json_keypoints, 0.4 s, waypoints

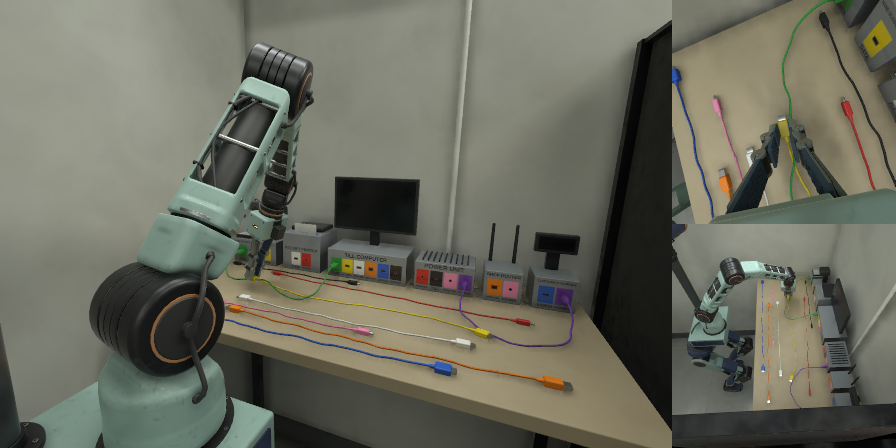R 521 234 52, 4 35 -93, 99 -11 -1, 17. Base. Camera -218 -316 363, 91 37 -19, 38 -92 2
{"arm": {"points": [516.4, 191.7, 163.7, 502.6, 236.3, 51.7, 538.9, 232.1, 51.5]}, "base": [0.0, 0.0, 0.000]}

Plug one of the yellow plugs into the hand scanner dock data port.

{"arm": {"points": [527.8, 212.0, 199.6, 537.3, 254.8, 87.5, 555.2, 245.9, 87.4]}, "base": [0.1, 0.0, 0.000]}
